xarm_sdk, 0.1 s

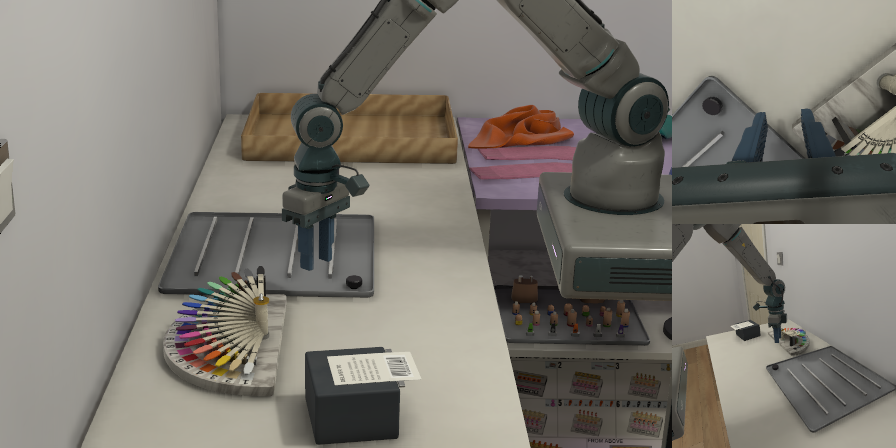R 550 180 98, 1 -1 -100, 58 81 0, 35. Base. Camera 433 1792 806, 5 -93 -37, -100 -5 0
arm.set_servo_cartesian([549.9, 180.0, 98.0, -179.8, 0.5, 144.4])
arm.set_gripper_position(270)
base.move(0.0, 0.0, 0.0)

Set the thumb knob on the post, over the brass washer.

arm.set_servo_cartesian([520.9, 132.4, 74.7, -179.9, 0.5, 163.7])
